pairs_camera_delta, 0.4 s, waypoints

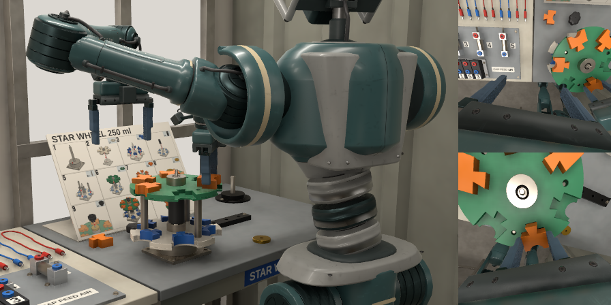R -47 56 1489, 1 96 28, 24 -28 93, 47. L -234 -34 1361, -1 98 18, 84 -8 54, 110. Base. Camera 527, 1 -98 -18

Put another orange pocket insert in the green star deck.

R: position x=+0 y=+5 z=+3 rotation rx=-5.7 ry=-0.4 rz=+1.4 grip=-11 | L: position x=+0 y=+0 z=+0 | base forward=+0 left=+0 turn_left=+0.0
